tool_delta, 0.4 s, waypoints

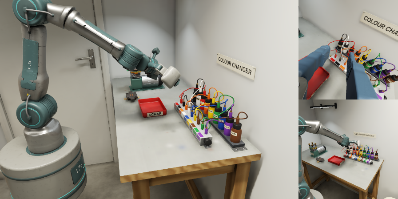R 99 289 936, 71 49 50, 58 -1 -81, 50. Base. Camera 506, -2 39 92, 100 4 0

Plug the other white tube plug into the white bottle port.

R507500476500501500500 B500500500
